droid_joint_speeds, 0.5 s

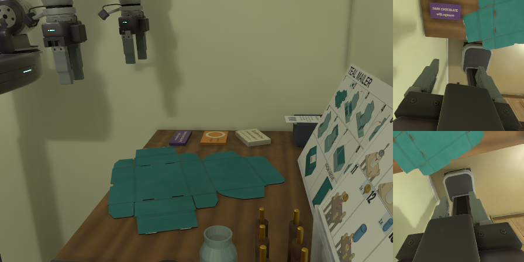R joints -24 8 17 119 0 34 26, 349 -59 1089, 3 1 -100, -2 -100 -1, 43. L joints 10 13 18 109 -2 39 -15, 405 254 1092, 1 2 -100, -12 -99 -2, 77. Torso joints 804. Base. Camera 768 -846 1225, -16 94 -31, 99 15 -4

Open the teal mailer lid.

[0.18, 0.01, 0.25, 0.17, 0.00, -0.70, 0.00, 1.00, -0.10, 0.29, 0.08, -0.19, -0.13, -0.28, -0.35, 0.41, 0.000, 0.000, 0.000, 0.002]
